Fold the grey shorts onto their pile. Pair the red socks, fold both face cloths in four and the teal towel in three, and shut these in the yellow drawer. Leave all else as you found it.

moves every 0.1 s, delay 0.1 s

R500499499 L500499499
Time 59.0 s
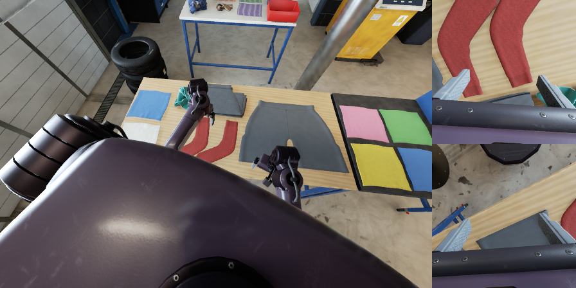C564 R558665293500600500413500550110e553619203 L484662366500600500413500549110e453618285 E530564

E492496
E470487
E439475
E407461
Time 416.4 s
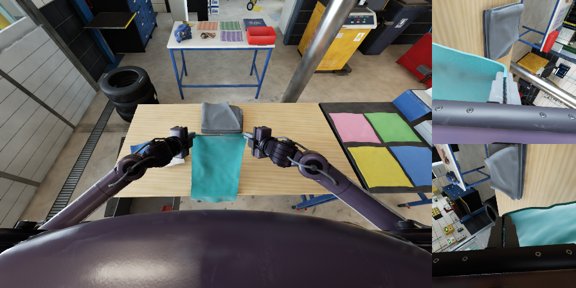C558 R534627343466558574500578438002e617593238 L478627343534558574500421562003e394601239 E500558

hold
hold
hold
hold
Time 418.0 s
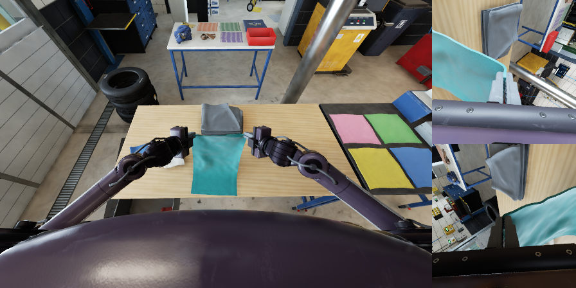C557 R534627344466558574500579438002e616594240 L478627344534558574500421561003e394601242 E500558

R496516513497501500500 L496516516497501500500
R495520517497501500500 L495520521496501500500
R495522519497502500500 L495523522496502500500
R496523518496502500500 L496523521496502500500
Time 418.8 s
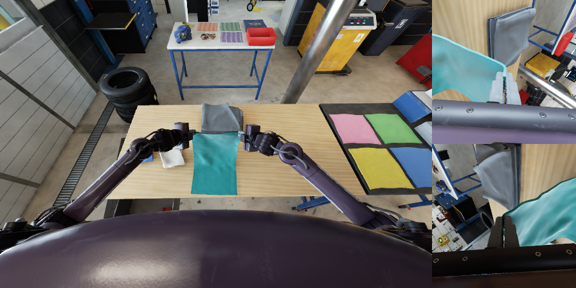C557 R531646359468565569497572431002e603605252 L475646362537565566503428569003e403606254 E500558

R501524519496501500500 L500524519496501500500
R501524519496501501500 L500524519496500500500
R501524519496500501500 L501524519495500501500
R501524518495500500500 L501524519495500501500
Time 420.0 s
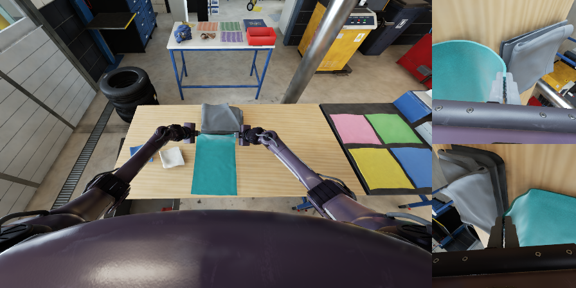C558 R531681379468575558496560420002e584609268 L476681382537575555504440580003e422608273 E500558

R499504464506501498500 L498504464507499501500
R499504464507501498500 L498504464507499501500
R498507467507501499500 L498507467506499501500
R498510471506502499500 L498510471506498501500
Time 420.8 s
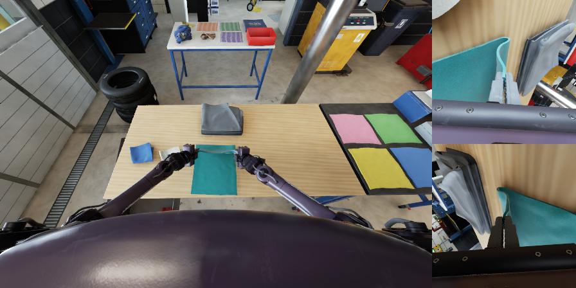C557 R530689353474565572497574433002e592613246 L475689356532565569504427568003e413613248 E500558

R499521476505501499500 L499521476505499500500
R499521479504501499500 L499522478504499500500
R499519483503501500500 L499518484503500500500
R499514489502500500500 L500513489502500500500
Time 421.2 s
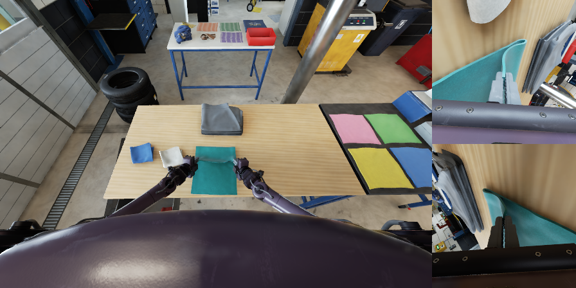C557 R530698344476560576497578437002e588615242 L474698346531560573503422563003e415615244 E500558

R499507494 L500507494
L500502497501500500500
R500499499501500500500
L500499499
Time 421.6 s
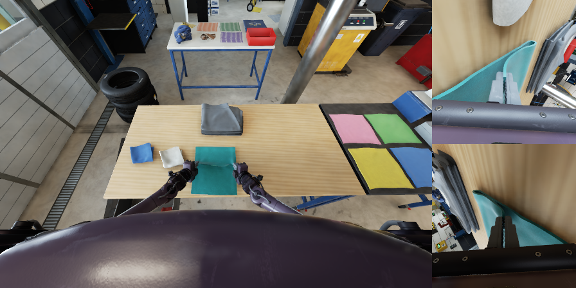C557 R530701342476559577497579438002e587616242 L474701344531559574503421562003e416615243 E500558

hold
R500499499
hold
L500499500
R501500500
L500499500
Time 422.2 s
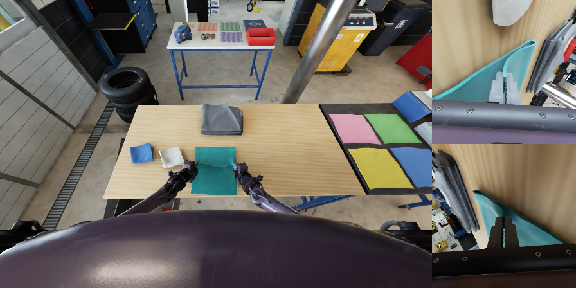C557 R530701342476559577497579439002e587616242 L474701345532559574503421562003e416615243 E500558

R500499500
hold
hold
R500498500500500500510 L500498500500500500510
R500497501500500500516 L500497500500500501515
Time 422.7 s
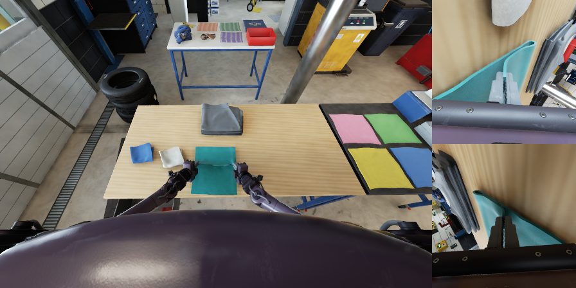C557 R530701342476559577497579438002e587616242 L474701345532559574503422562003e416615243 E500558

R500496502 L500495502
R500495502500500500517 L500495502501500500521
R501495502 L500496502
R501497501 L500497501
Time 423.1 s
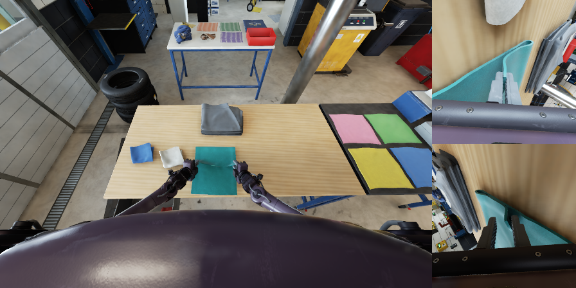C557 R530699343476559577497579438024e588615242 L474699346531559574503421561018e415615243 E500558

R500498500
hold
L500499499
hold
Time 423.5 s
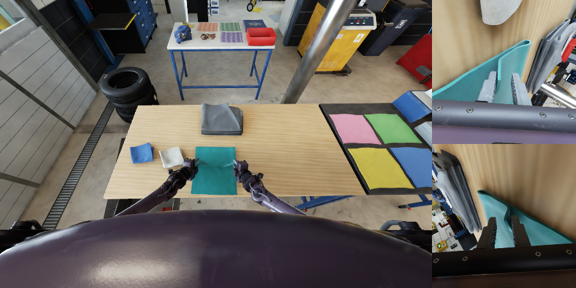C557 R530699344476559577497579438024e588615242 L474699346531559574503421561024e415615244 E500558

hold
R500499487500501500503 L500499487500499501503
R499498477500501499507 L499497477499498501507
R498491478497502498500 L499491478496498501500
R498482485493503498510 L500483486493497503511
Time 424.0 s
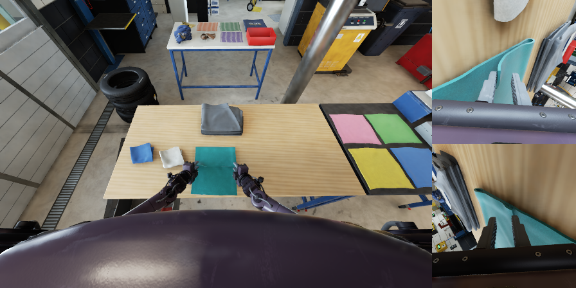C557 R529697337478561576497577437031e590614238 L474697339529562573503423564025e412614239 E500558

R498473494488504497500 L502473494489497504500
R498466501485504497500 L503466500485497504500
R498466509484503497500 L503466508484497505500e500500510
R497469516484502497503 L502469516484497505500
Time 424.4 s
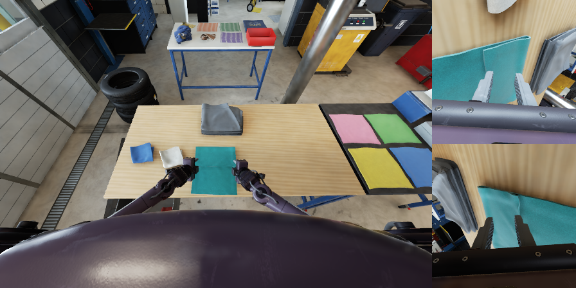C557 R528683338486578560496560420037e594612239 L475682340520579558504440580035e409612240 E500558

R498471522483502496500 L502471522484497505500
R499474527483503496500 L501474526484498505503
R499478528484503497500 L501478528484498505500
R498482527484502497500 L501482527484497505504
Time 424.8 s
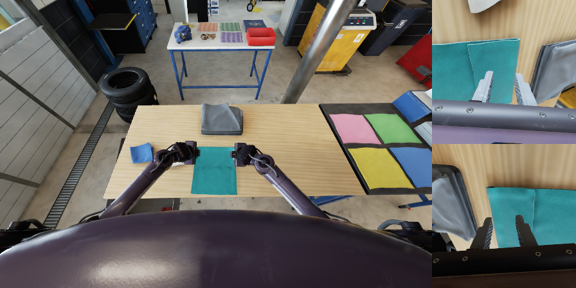C557 R528673348491590542496542409037e580618248 L475673350512590541505458591038e423617252 E500558

R498485525483502497500 L501485525483498504500
R498488523483501497503 L502488523483499504500
R498490522483500497500 L503489522483500504500
R498490523483500498504 L502490523484500504503
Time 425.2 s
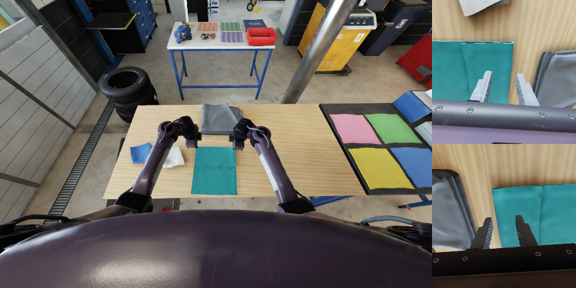C558 R527668359496598517496517402040e557616266 L475668361506598517505483598039e445613271 E500558

R498491524484501498500 L502491524484500504500
R498493524485501497500 L501492524484500504500e516457553
R499495519487500498500 L501494519488500503500
R500496513491500499500 L500497512492499503500
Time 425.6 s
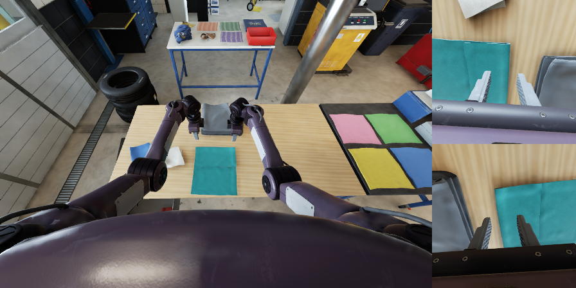C558 R526665369499600494496493400041e550601287 L476665371501600493505507600042e452597291 E500558

R501497504496500499500 L499498504496499502500
hold
hold
hold
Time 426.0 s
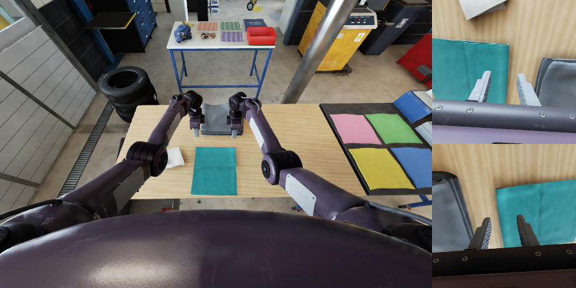C558 R526665370500599490496490401041e549597291 L476665373499599490505511599042e453592295 E500558

hold
hold
R500501499e499498503 L500500499
R500505498e499503503 L500504498e500501504
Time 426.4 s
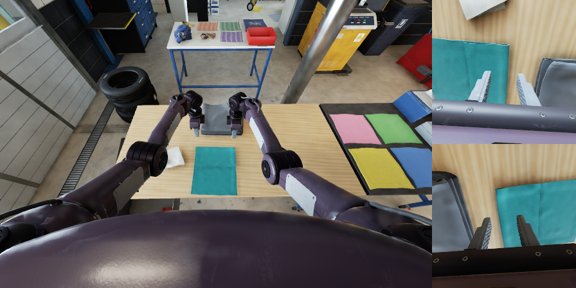C558 R526665370500599490495490401041e549597291 L476665373499599490504510599042e453592296 E500558

R500512497e500509504 L500511497e500508504
R500518498e500513505 L500518497e500513504
R500523499e500514505 L500523498e500514505
R500524499e500514505 L499524498e500514505
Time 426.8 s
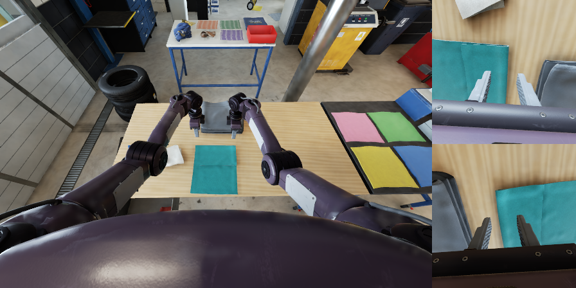C558 R526666371500599490496490401041e549597291 L476666373499599490504510599042e453592296 E500558

R501521498e500515505 L499521497e500515504
R500517497e500516504 L500517497e501516503
R500517497e500515504 L500517497e501515503
R500518498e500514505 L500518497e501514504
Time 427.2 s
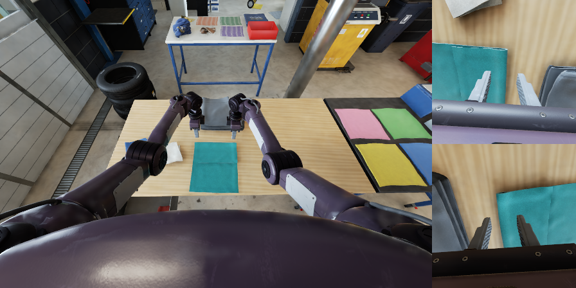C558 R526667371500599490495490401041e549596291 L476667373499599490504510599042e453591296 E500558

R500518498e500515505 L500518497e501515504
R500518498e500516504 L500518498e501516504
R500518498e500516504 L500518498e501516503
R500519498e500516504 L500518497e501515503
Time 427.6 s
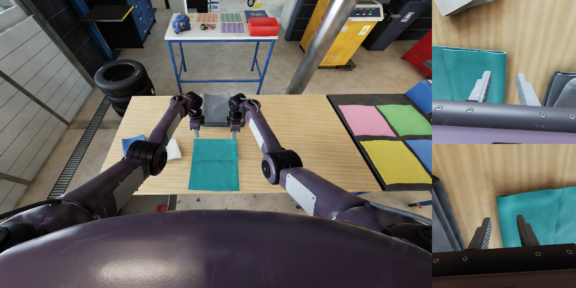C558 R526667371500599490495490401041e549597291 L476667373499599490504510599042e453591296 E500558

R500518498e499516504 L500518497e501515503
R500514498e499516503 L500514498e501516503
R500508498e499513503 L500507498e501513502
L500502497
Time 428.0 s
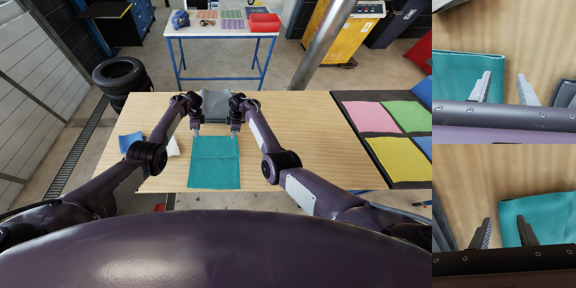C558 R526665371500599490495490401041e549597291 L476665373499599490504510599042e453592296 E500558

hold
hold
hold
hold
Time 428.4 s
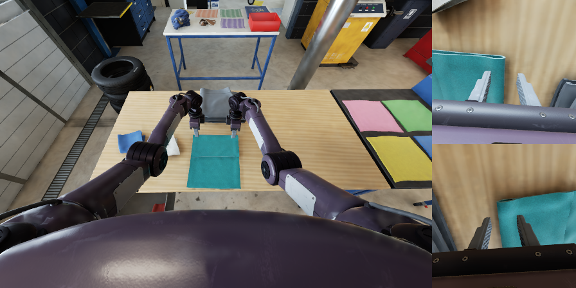C558 R526665371500599490495490401041e549597291 L476665373499599490504510599042e453592296 E500558

R500503499 L500502498
R500507500500499500500 L500506497500499500500
R501508500 L499508496
R501507500500499500500 L499507496500499499500
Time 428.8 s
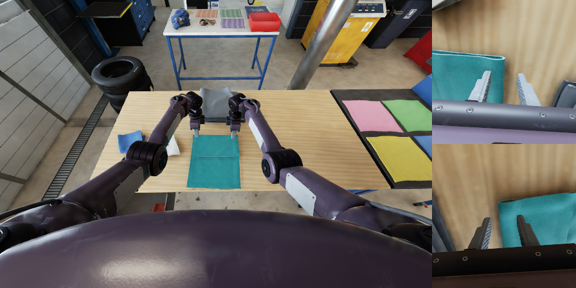C558 R526668371500599490496490401041e549596292 L476668373499599489504511599042e453592296 E500558

hold
R500500498 L500500497
hold
R500499497
hold
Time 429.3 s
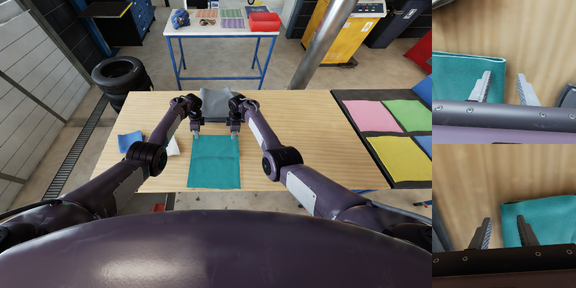C558 R526669371500599490497490401041e549595293 L476669373500599490503510599042e453592296 E500558

hold
R500499497 L500498497
R500498496 L500498496
hold
hold
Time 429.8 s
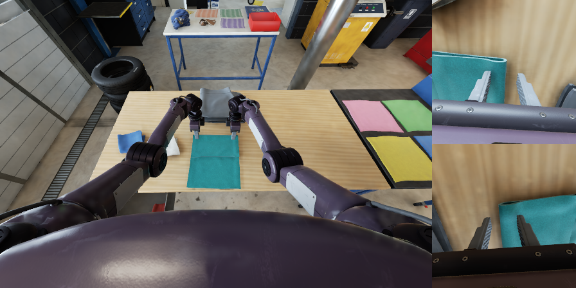C558 R526669371500599490497490401041e550596292 L476669372500599490503510599042e453593295 E500558

hold
R500499499
R500501498 L500499498
R500502498 L500500498
R500503498
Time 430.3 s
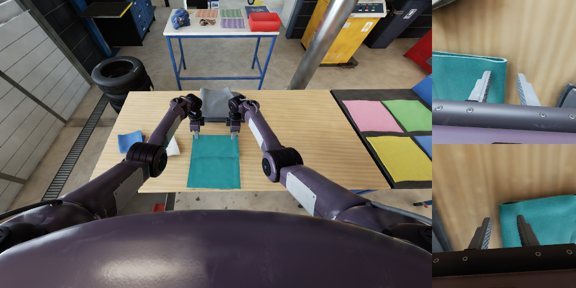C558 R526670371500599490497490401041e550595293 L476669372500599489503511599042e453592296 E500558

R501502498 L500500497
R501502497 L499501497
R500502498
R500502498 L500499498
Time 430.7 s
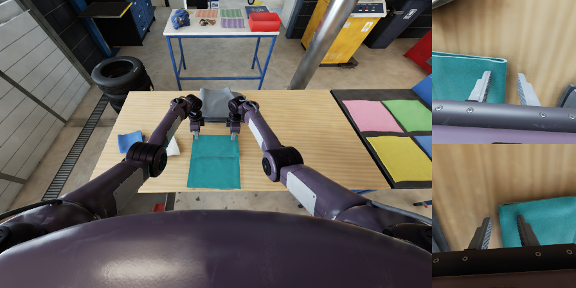C558 R526671371500599490497490401041e550595293 L476670372500599489503511599042e452593296 E500558

R500502498500500500495 L500499498500500500494
R500502496 L500501497
R500501495500500500489 L500502495500500500489
R500500495 L500500495
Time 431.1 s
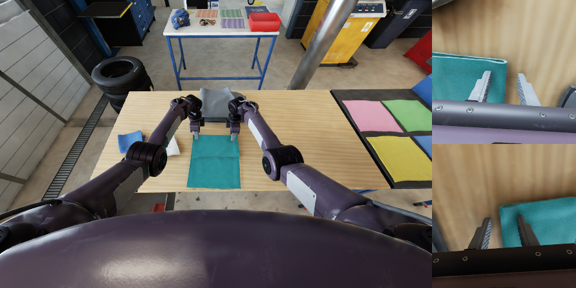C558 R526672371500599489497489401030e550595293 L476671372500599489503511599032e452593296 E500558

R500501495500500500494 L500499495500500500493
R500502494 L500500495
R500502494500500500495 L500500495500500500494
R500502494 L500500495
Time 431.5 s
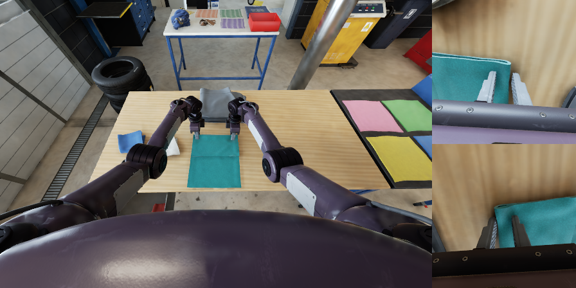C558 R526672370500599489497489401020e550596292 L476671371500599489503511599019e452594294 E500558

R500503494500500501494 L500500495500500500494
R501503494 L500500495
R501503494500500500493 L500501495500500500493
R500503491500500500493 L499501494500500500493
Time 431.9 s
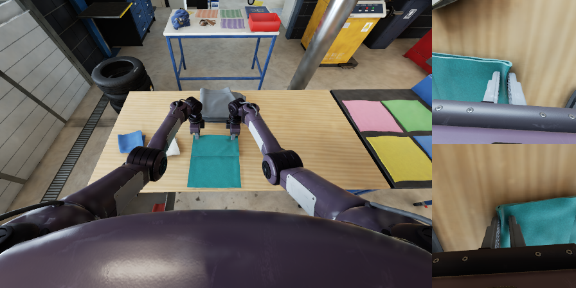C558 R526672369499599490497490401009e550598291 L476671369500599489503511599005e452596293 E500558

R500503489500500500495 L499501493
L500501494
hold
L500502497
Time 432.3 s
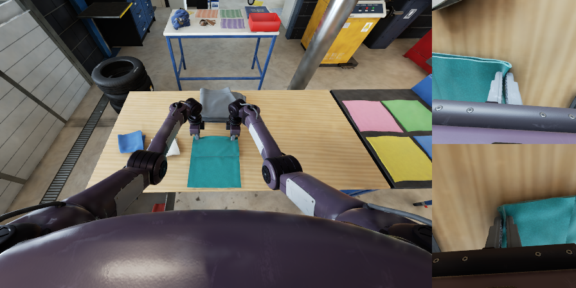C557 R526671368499600491497491400007e550600289 L476671368500599490503510599005e452597292 E500558

R501504496
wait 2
R501499495502500499500 L500497497503500500500
R501494494506500499500 L500492496506500500500
R501488492510500500500 L500485494510499500500
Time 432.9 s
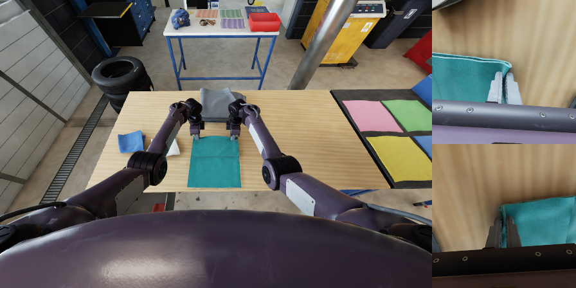C558 R526670367500600493497493400005e551603285 L476671368500600493503507600005e451601288 E500558

R501482491513499500500 L499480492514499500500
R501479489514499499500 L499478489515499500500
R500478487513500499500 L500477488514500500500
R499477486513500500500 L499476486513500500500
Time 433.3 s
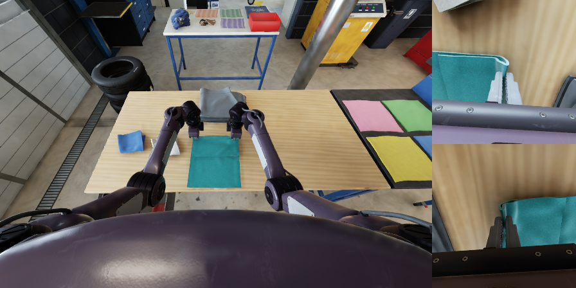C558 R526663363501599513498513401005e554613272 L476662364500599513501487599005e448612274 E500558

R500476484513500500500 L499476484513500500500
R500476480513500500500 L499477481513500500500
R500477478512500499500 L499477479512500500500
R500481476512500499500 L499481477511500500500
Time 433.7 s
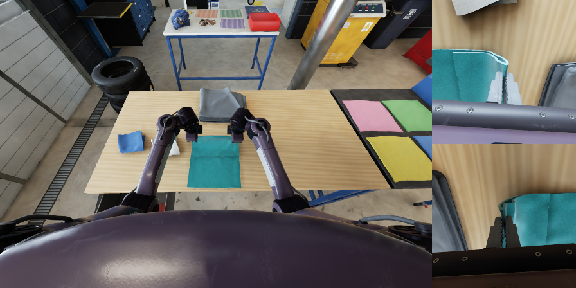C558 R526652356501595532498532405005e562618259 L475652357501595533501467595005e442618260 E500558

R500485476511500500500 L499485476511500500500
R500489474509500500500 L499488474510500500500
R499490472509501500500 L498490472509500500500
R499492471509501500500 L498492472509500500500
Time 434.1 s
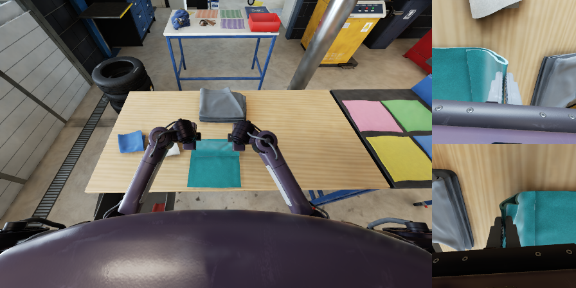C557 R525645343502588548498548412005e578618250 L475645345501587549502451587005e426618250 E500558

R499494471509500500500 L499494472509501500500
R498498473508500500500 L500498472508501500500
R499501474508500500500 L500502474507500499500
R499503479506500500500 L499504479506500499500
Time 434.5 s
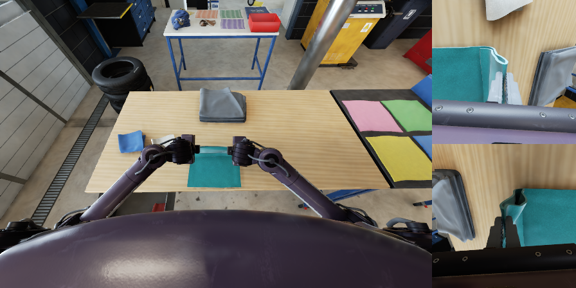C557 R524644333502581558498558419005e602604257 L475643334501581558502442581005e400604253 E500558

R501505484504500500500 L499505485505500500500
R500505486504500500500 L498505487504500500500
R500504487504500500500 L499504487504501500500
R500504487503500500500 L500504486503501500500
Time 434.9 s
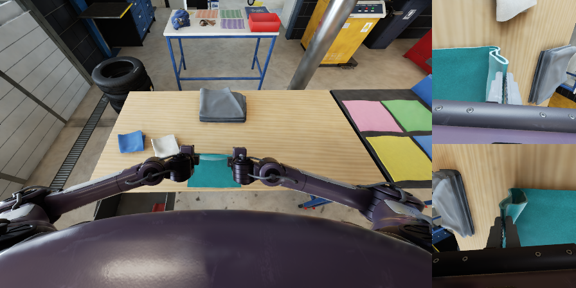C557 R524646325502577564498564423005e610590270 L475645327502577564502436577005e389586266 E500558

R500505487503500500500 L499505486503500500500
R501505487504500500500 L500506485503500499500
R501505488503500500500 L500506487503500500500
R500506488503500499500 L499507487503500500500
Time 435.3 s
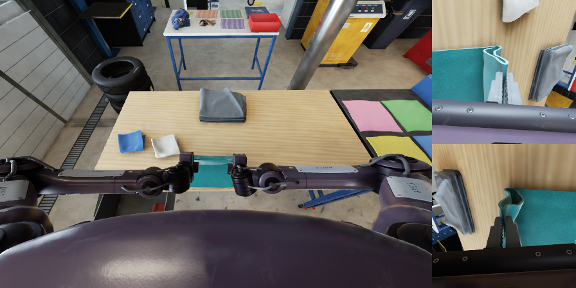C557 R524648320502573568498568427005e608578284 L475647322502573568501432573005e391573281 E500558

R500506488503500499500e485488522 L498506488503500501500
R501505491e488493516 L498506489502500501500
R501505491501500500500e491496510 L499506490502500500500
R501505491502501500500 L500505491
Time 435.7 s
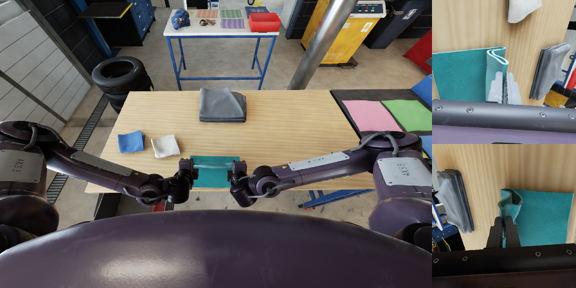C557 R524651316502571571498571429005e602573292 L474650318502570571501429570005e401563296 E500558

R500505492 L500505491501500501500
R500505493502500500500 L500506490501500501500e516489514
R500504492 L500506491502500500500e517485514
R500508489503500500500 L498508490503500500500e524492513
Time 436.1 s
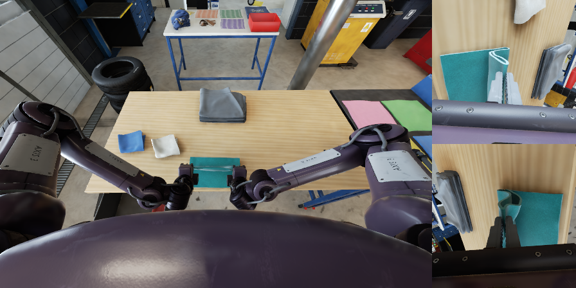C557 R524653313502569573498573431005e597571296 L474653314502568573502427568005e411557303 E500558

R500516483505500500500 L497515484504500501500e532508514
R500520482505500499500 L498520481505500501500e533522509
R499523482504500499500 L499523482504499500500e526529503
R500522483503501500500 L499522485503499500500e518528498
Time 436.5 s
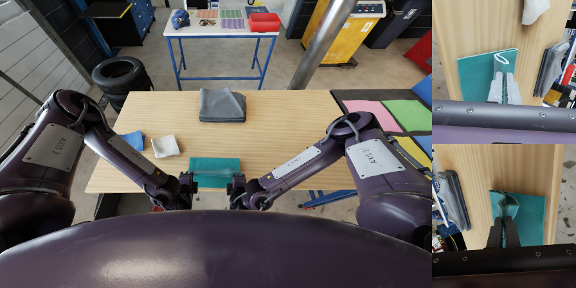C558 R524660306503564576498576436005e582573303 L474660308503564577503423564005e425564307 E500558

R500517488 L499517489e512522498
R500511493501500500500 L500511493501500500500e507514497
Le503506499
hold
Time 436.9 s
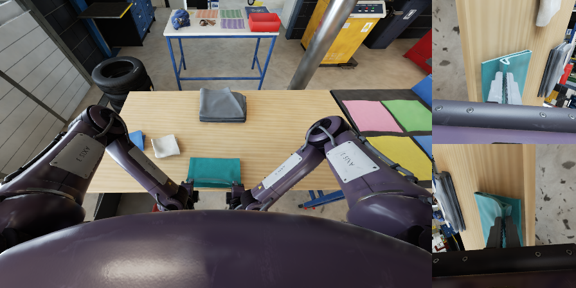C557 R524667303503562578498578438005e576576304 L474666305503562579502421562005e429571307 E500558

R500500499 L500499499
hold
hold
hold
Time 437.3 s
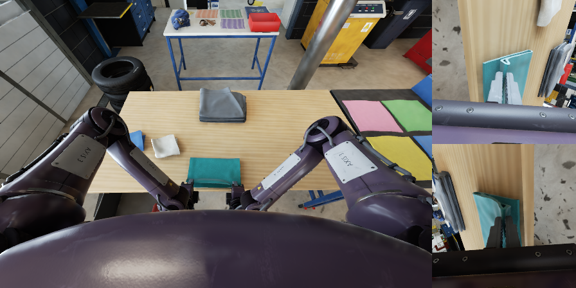C557 R524667302503562578498578438005e576576304 L474666304502562579502421562005e429571306 E500558

R501500500 L499501500
L499501501
hold
hold
hold
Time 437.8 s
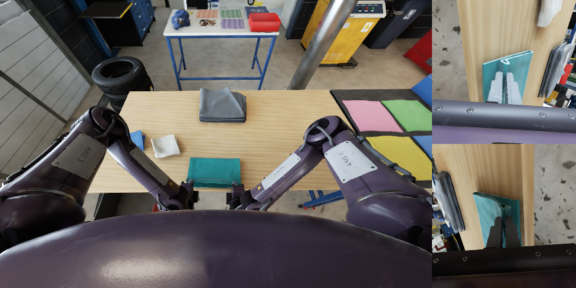C557 R524667303503562578498578438005e576576304 L473667305502562579502421562005e429571307 E500558

R500499498 L500500495
R500500497501500499500 L500500491
R500500496 L500501490
R500500497501500500500 L499501491501500500500
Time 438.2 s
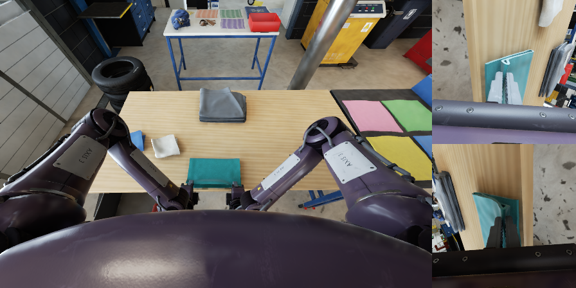C557 R524667302503562579498579438005e576577303 L473667302502562579502421562005e429573306 E500558

R500500498
R500499499 L500500498
hold
hold
R500498501501500500512 L500497501500500500512e496500499
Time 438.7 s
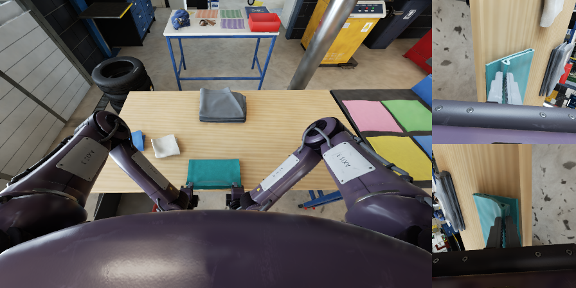C557 R524667302503562579498579438005e575577303 L473667301503561579502421561005e430574306 E500558

R500496503 L500495502e494499499
R500496502 L500496502e497498500
Le500498501
L500500499
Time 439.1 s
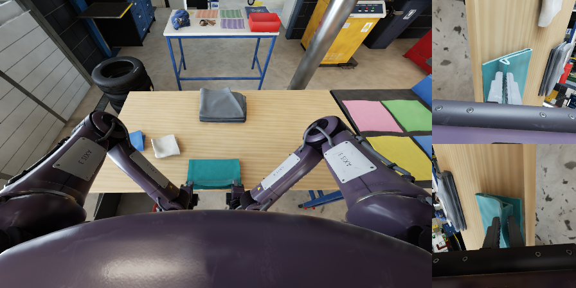C557 R524666303503561579498579439017e576576304 L473666302503562579502421562017e428573305 E500558

hold
R500500497 L500500497
R500501495 L500500496e499504498
R500500492e502505497 L500500492e498506497
